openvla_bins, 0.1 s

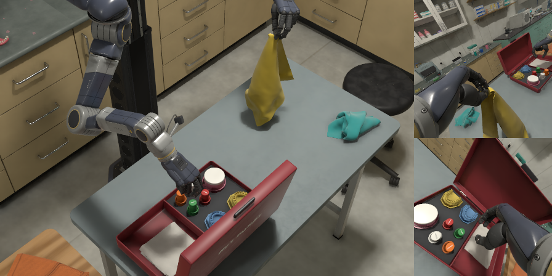R -58 149 1718, 0 67 74, 83 42 -37, 28, tips 15 25 124, 24 68 125, 6 68 125, -10 40 66, -22 39 59. L 229 -338 1874, -15 91 39, -40 -42 82, 0, tips 18 -44 122, 24 -58 125, 6 -57 125, -10 -43 56, -22 -42 51. Base. Camera 2353, 0 -67 -74

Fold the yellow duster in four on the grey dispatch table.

128 128 128 128 128 128 74 128 128 128 128 128 128 128 128 128 128 128 128 128 128 128 125 130 123 127 126 128 0 128 128 128 128 128 128 128 128 128 128 128 128 128 128 128 128 128 128
